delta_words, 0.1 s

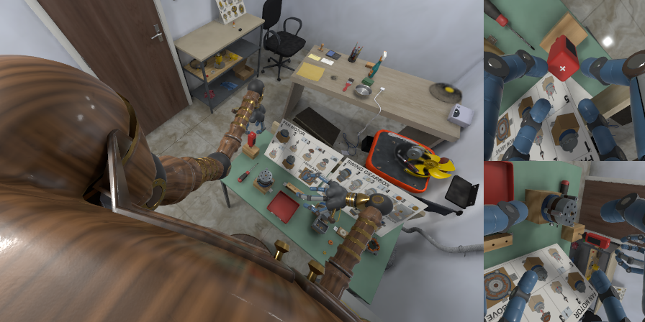R 314 834 289, -69 61 39, -3 -56 83, 116, tips 0 -68 179, 67 0 179, 0 67 179, -67 0 179. L 65 851 700, 0 100 -1, -76 0 65, 60, tips 0 40 179, 40 0 179, 0 -40 179, -40 0 179. Base. Camera 1138, 0 88 48, 100 0 0

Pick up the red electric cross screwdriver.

R left 1 down 8 near 1 tipaway 0 open 1t500500500i500500500m500500500r500500500 L down 18 near 2 tipaway 0 open 1t500500500i500500500m500500500r500500500
